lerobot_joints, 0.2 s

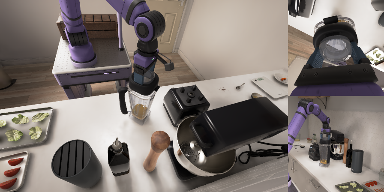R joints -11 28 25 89 -13 66 -5, 791 233 1230, 1 0 -100, 69 -72 0, 78. Camera 1188 86 1580, -61 24 -75, 27 96 9
{"j1.pos": -10.7, "j2.pos": 27.5, "j3.pos": 25.2, "j4.pos": 88.6, "j5.pos": -12.6, "j6.pos": 66.3, "j7.pos": -5.2, "grip.pos": 83}

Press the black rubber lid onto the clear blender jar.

{"j1.pos": -10.8, "j2.pos": 27.6, "j3.pos": 25.1, "j4.pos": 89.2, "j5.pos": -12.6, "j6.pos": 65.7, "j7.pos": -5.1, "grip.pos": 72}
